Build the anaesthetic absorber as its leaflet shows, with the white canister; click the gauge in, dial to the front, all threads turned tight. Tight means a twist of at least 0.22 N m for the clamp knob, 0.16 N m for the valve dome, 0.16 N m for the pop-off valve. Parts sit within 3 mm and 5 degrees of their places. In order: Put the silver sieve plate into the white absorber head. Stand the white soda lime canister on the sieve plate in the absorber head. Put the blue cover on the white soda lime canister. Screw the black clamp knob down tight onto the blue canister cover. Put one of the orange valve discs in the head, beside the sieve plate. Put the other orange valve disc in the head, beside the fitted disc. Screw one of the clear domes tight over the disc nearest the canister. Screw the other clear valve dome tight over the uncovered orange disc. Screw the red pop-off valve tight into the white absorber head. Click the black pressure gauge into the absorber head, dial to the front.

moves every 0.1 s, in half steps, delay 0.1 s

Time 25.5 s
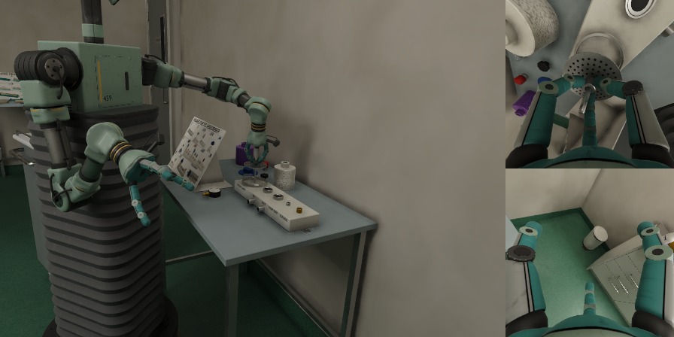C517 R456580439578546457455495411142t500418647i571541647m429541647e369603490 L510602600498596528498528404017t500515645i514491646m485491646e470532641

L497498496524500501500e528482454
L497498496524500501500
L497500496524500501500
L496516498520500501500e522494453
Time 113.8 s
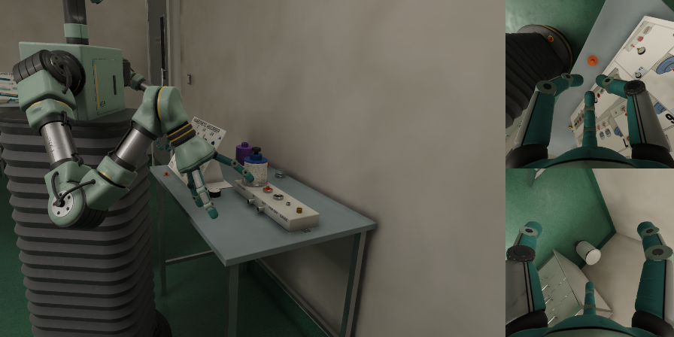C517 R489579430553585499569456442142t500418647i571541647m429541647e414583415 L400607651492600496502504600023t500519646i517490646m483490646e341520658

R497558497e501562504 L499558499e501558501
R497556500e501558501 L499554499e500558500
R497548500e503550494 L499548499e499554499
R499534499e506536486 L499532499e496546498
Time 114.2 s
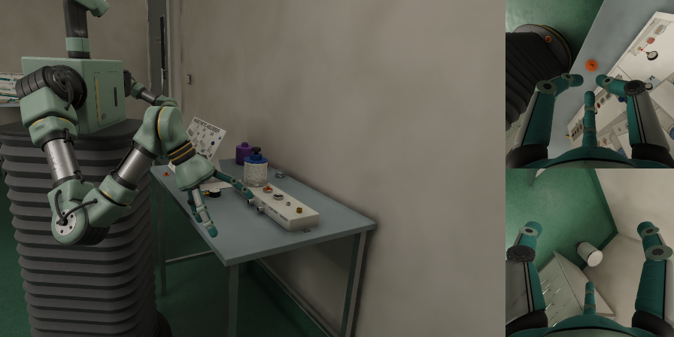C517 R488589430553585499569456442142t500418647i571541647m429541647e414593416 L400617651492600496502504600023t500519646i517490646m483490646e341530659

hold
hold
R497498497
hold
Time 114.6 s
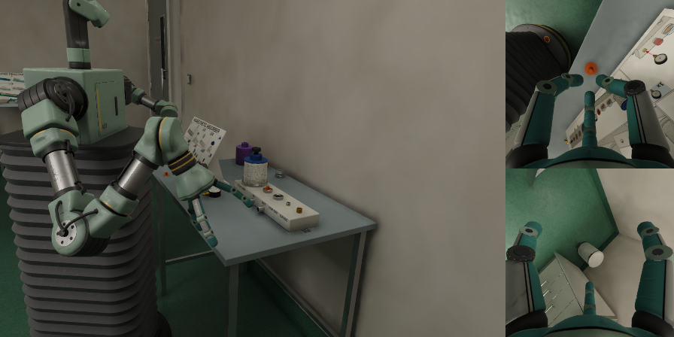C517 R489592430553585499569456442142t500418647i571541647m429541647e415595413 L400620651492600496502504600023t500519646i517490646m483490646e340533658

hold
hold
L496506496
L495512494500498500500
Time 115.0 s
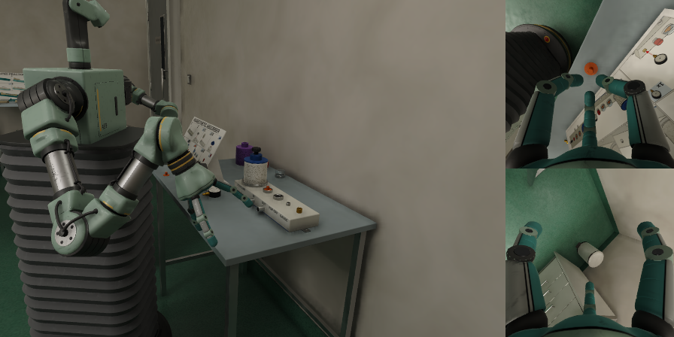C517 R488592430553585499569456442142t500418647i571541647m429541647e415595414 L400620651492600496502504600023t500519646i517490646m483490646e340533658

L495522494
L494528497
L496524498
hold
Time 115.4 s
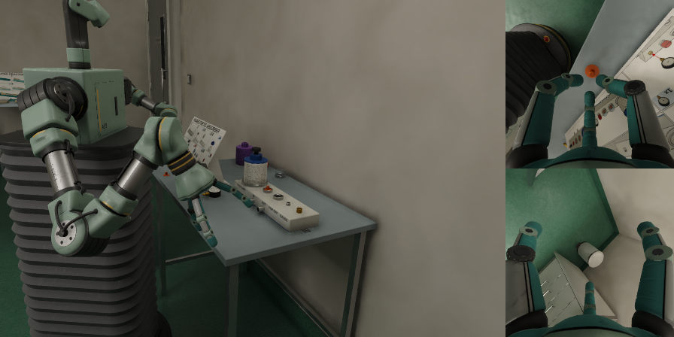C517 R488592430553585499569456442142t500418647i571541647m429541647e415595414 L400624650492600496501504600023t500519646i517490646m483490646e341535659

hold
hold
hold
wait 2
L499518499
